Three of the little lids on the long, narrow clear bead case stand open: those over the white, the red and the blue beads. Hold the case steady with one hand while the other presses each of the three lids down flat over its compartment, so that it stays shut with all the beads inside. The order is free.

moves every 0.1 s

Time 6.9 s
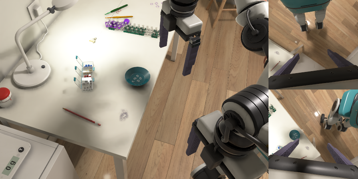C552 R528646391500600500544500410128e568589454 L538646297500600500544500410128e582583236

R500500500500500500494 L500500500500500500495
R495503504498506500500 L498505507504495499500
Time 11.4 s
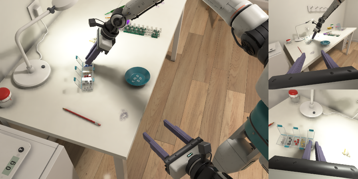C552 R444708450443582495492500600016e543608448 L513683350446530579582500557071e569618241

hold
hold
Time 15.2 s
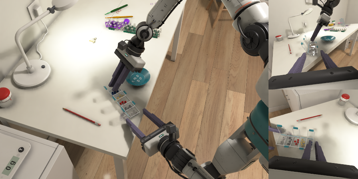C552 R474707412453582467444500583017e553597452 L498709379446529579583500556066e572657269

R505491503500500500484 L496503505e507512507
R507483503500497501500 Le504508504
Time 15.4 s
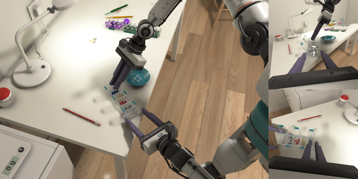C552 R476705412453582467443500582017e555595452 L497709380446529579583500556066e573660270

R505476501499493501500 L499501500499500500474
R495474490497484502500
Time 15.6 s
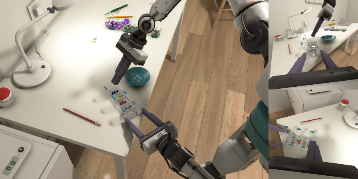C552 R476699412454581463437500578000e560594453 L497709380446529579583500556066e573660270

R484475478495474504500
R479476472494469504500
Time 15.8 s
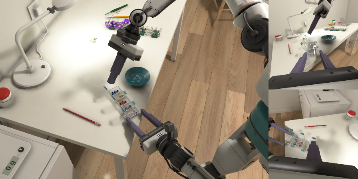C552 R472693406462578450421501562000e561601456 L497709380446530579583500556049e573660270

R480477473495471504500
R489486483497482503500
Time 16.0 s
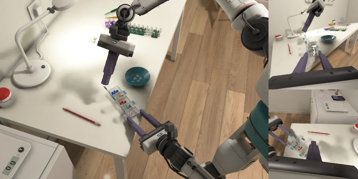C552 R468689401470575440411500545000e557608456 L497709380446530579583500556048e573660270

R497496495
L500499500500500500492
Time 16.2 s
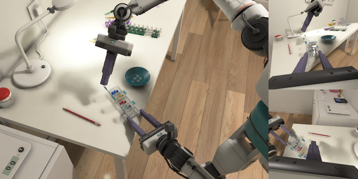C552 R468688401471574440410500543000e555610455 L497709380446530579583500556048e573660270

R500500500
hold
hold
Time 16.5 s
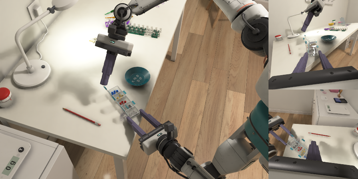C552 R468688400471574440410500543000e555610455 L497709380446530579583500556048e573660270

R492512495
R487521491500499500500
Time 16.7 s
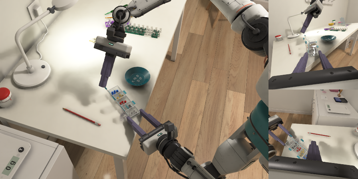C552 R465692399472574439410500543000e554612455 L497709380446530579583500556048e573660270

R498516499
R514505510
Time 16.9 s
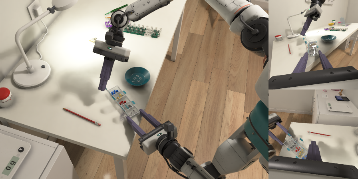C552 R466694400472574439409500542000e552614454 L497709380446530579583500556048e573660270

R524501517
R528507520
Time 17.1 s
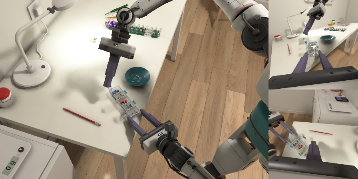C552 R472694403471574439409500542000e555610455 L497709380447530579583500556048e573660270

R527519520 L498501499
R520523514
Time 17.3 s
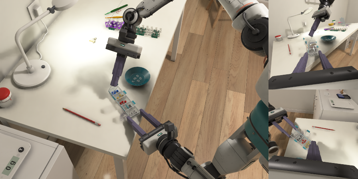C552 R477699407472574439409500542000e558607456 L497709380446529579583500556048e573660270

R512521509
R506518505
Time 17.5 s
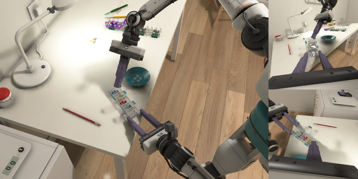C552 R479703409472574439409500542000e559608456 L497709380446529579583500556048e573660270

R503516502
R501514500
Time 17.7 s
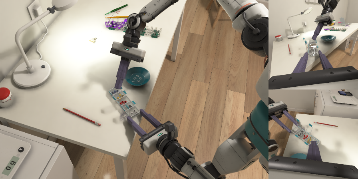C552 R480705409471574439409500542000e558609456 L497709380446529579583500556048e573660270

R501512500
hold
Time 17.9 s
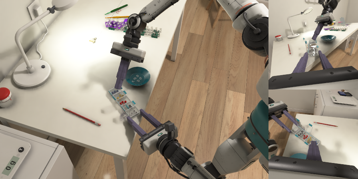C552 R480705409471573438409499542000e558609456 L497709380446530579583501556048e573660271

hold
R501497495
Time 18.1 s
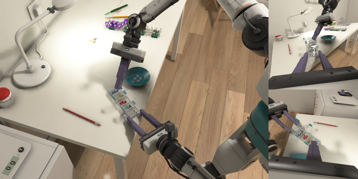C552 R480705409471574439409499542000e558609456 L497709380446530579583500556048e573660271

R500483487
R497473473
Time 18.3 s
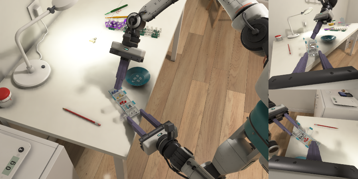C552 R479701405472574439409500542000e559608456 L497709380446529579583500556048e573660270

R497473464
R495476460
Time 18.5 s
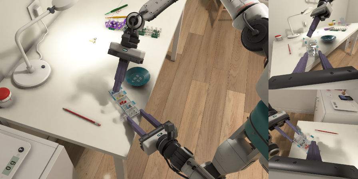C552 R479695396472574440409500542000e559605456 L497709380446530579583500556048e573660270

R492480462
R487495470
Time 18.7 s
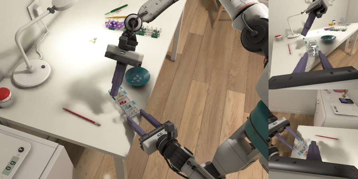C552 R476691388472575440409500542000e557605455 L497709380446530579583500556048e573660270

R485510482
R498510498
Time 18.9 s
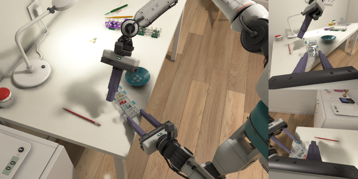C552 R474694386472574439409500542000e554609454 L497709380446530579583500556048e573660270

R515502511
R525500518
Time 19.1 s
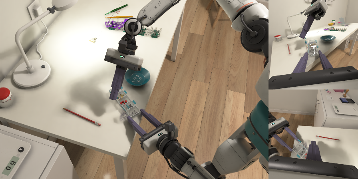C552 R478694389471574439409500542000e556607455 L497709380447530579583500556048e573660270

R528508521
R525518519
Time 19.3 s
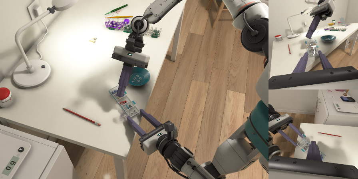C552 R484696393472574439409500542000e560603456 L497709380446530579583500556048e573660270

R519521514
R512521508
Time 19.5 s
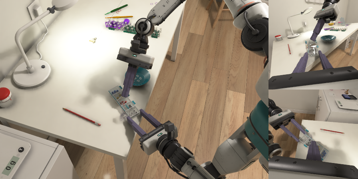C552 R488701396471574439409500542000e562603456 L497709380446530579583500556048e573660270

R506519504
R502517502
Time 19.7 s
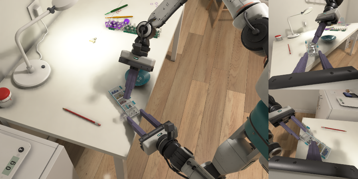C552 R489705396471574439409500542000e561605457 L497709380446530579583500556048e573660270

R501514501
R501513501
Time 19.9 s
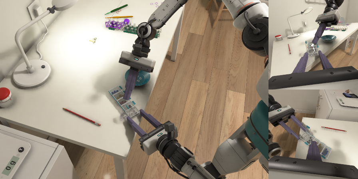C552 R489705396471573439409499542000e561606457 L497709380446530579583500556048e573660271

R502509501 L500499500501500500500
R502498498
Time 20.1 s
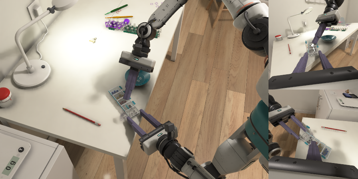C552 R489705396471573439409499542000e561606457 L497709380446530579583500556048e573660271

R502484492
R502472478
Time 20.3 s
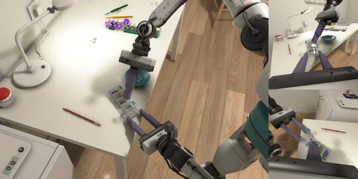C552 R489701393472574439409500542000e562604457 L497709380446529579583500556048e573660270

R503470468
R501473464
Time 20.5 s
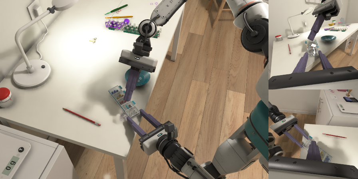C552 R490694385472574440409500542000e562600456 L497709380446529579583500556048e573660270

R498478466
R495494476
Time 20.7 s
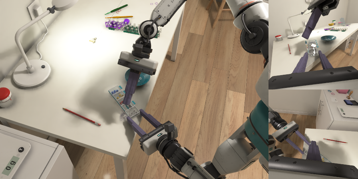C552 R489690379472575440409500542000e560597454 L497709380446529579583500556048e573660270

R495510490
R507515504
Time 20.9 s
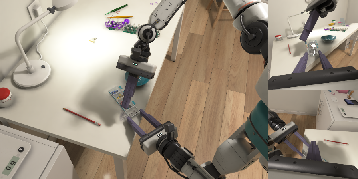C552 R488692377472574440409500542000e557599454 L497709380446530579583500556048e573660270

R520515515 L500499501
R524524518
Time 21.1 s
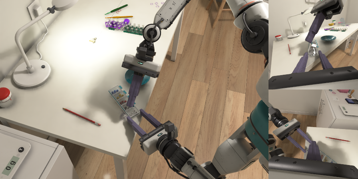C552 R494696381472574439409500542000e560598455 L497709380446529579583500556048e573660271

R517526512
R511522507
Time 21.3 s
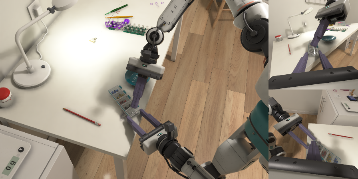C552 R497702383472574439409500542000e562600456 L497709380446529579583500556048e573660270

R505518504
R502516503
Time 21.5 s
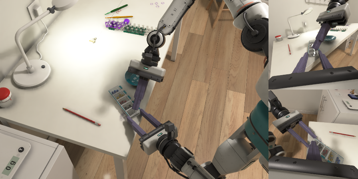C552 R497705384471574439409500542000e561603456 L497709380446529579583501556048e573660270

R502514502
R502514502
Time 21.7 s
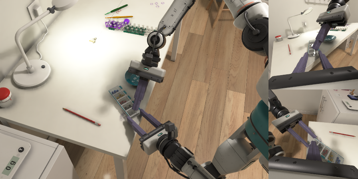C552 R497705384471573439409499542000e561604456 L497709380446529579583501556048e573660271

hold
hold
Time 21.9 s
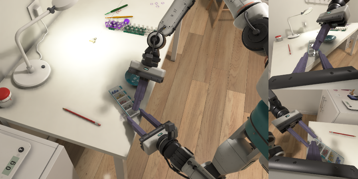C552 R497705384471573438409499542000e561604457 L497709380446529579583501556048e573660271

R501499503502499498510
R499488504504496498540
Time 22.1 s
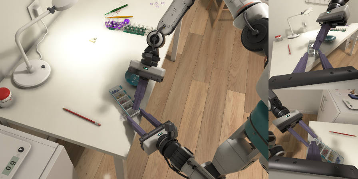C552 R497704384473574439409500541000e561604456 L497709380446529579583500556048e573660271

R496485505511485500540
R494491507519474502540
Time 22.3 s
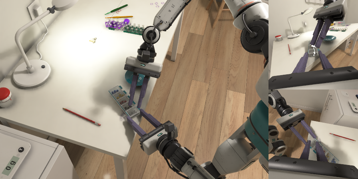C552 R496701385481580444404495526034e560600455 L497709380446529579582500557048e573660270

R491498511522470502540
R489500514523469502538
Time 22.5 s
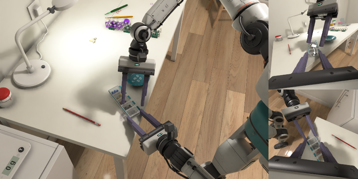C552 R494701388492589455400492501072e555601454 L497709380446529579582500557048e573660270

R487500515523468503500
R486502515523469503500
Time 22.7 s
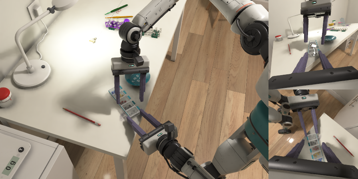C552 R492701391499595470403492475079e551609453 L497709380446529579583500557048e573660270

R487502514521473503500
R488502512518477502500
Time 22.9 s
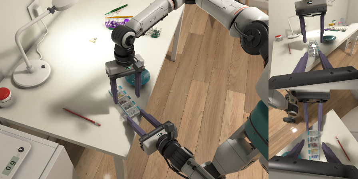C552 R489702394502599485410495456079e546621451 L497709380446529579583500557048e573660270

R491501509514482502500
R494501505509488501500e490516491
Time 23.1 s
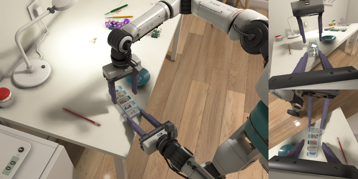C552 R487702396502600495416499445079e543629449 L497709380446529579583500556048e573660270

R497500502505494501500e495507495
R499500500
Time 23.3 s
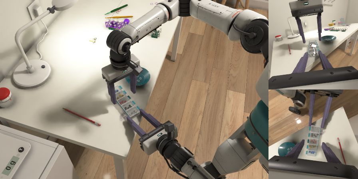C552 R486702396502600497418500443079e542631447 L497709380446529579583500556048e573660270

R501501500500499500500
hold
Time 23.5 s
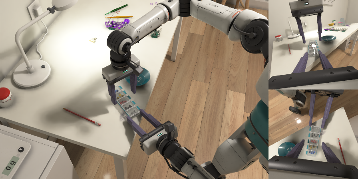C552 R487702396502600497418500442079e542631447 L497709380446529579583500556048e573660271

hold
R501510500500500500495 L500501500500500500529
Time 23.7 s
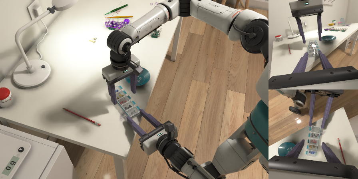C552 R487703396502600497418500442079e542631447 L497709380446529579583500556048e573660271

R501519499500500500492
R501518499
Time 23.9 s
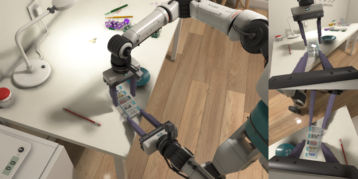C552 R487707396502600497418500442071e542632447 L497709380446529579583500557060e573660271

R501513499
R500509500 L502498498
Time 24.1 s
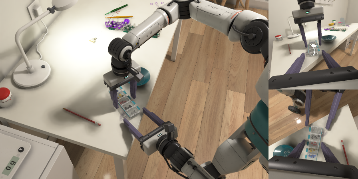C552 R487710396502600497418500442071e542633447 L497709380446529579583500556077e574660271

R500507500500500500471 L504496495e501500490
L507494489e495489484
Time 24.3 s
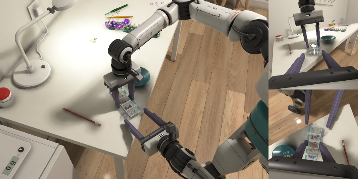C552 R487711396502600497418500442055e542634447 L498708378446529579582500557077e574660269

L511492485500500500509
L513486481
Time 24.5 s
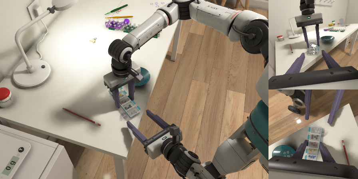C552 R487711396502600497418500442055e542634447 L501706374446529579582500557077e571655264

L515481479500500500515
L514480480
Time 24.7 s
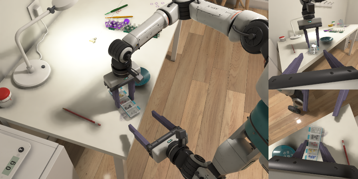C552 R487711396502600497418500442055e542634447 L504702370445529579582500557092e569648258

L511483484500500499504
R500499500 L509486488
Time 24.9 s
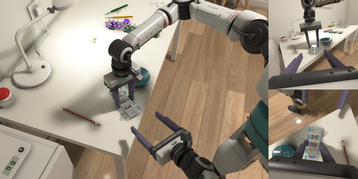C552 R487711396502600497418500442055e542634447 L506698366445530578582500557096e568642254

R500497500 L507490491
R500493500 L503494495
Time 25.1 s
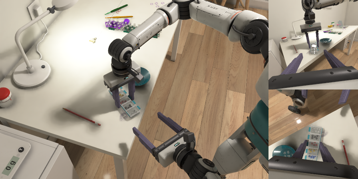C552 R487710396502600497418500442055e542634447 L508696364446530578582500557096e568639251

R500490500
R500493500
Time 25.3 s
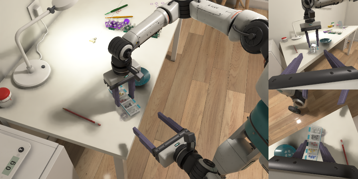C552 R487708396502600497418500442055e542633447 L508696364446530579582500557096e568639250

hold
hold
